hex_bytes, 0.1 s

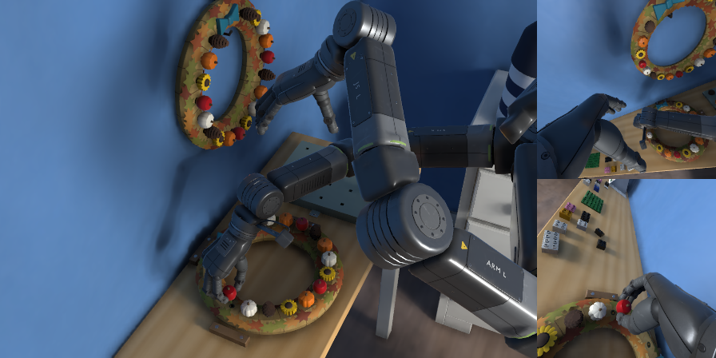R -132 1044 838, 0 100 0, -80 0 -60, 21, tips 15 30 124, 25 66 125, 6 67 125, -10 43 56, -22 41 51. L 20 657 885, 0 100 0, 97 0 -23, 96, tips 15 12 123, 21 -106 124, 4 -106 125, -13 -107 122, -28 -104 102. Base. Camera 1139, -3 66 75, 100 5 0

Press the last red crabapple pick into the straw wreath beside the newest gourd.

8007FF820800800800EDD8008008007FB7EF7F3800800800800800800800800800800800800800800800000800800800800800800800800800800800800800800800800800800
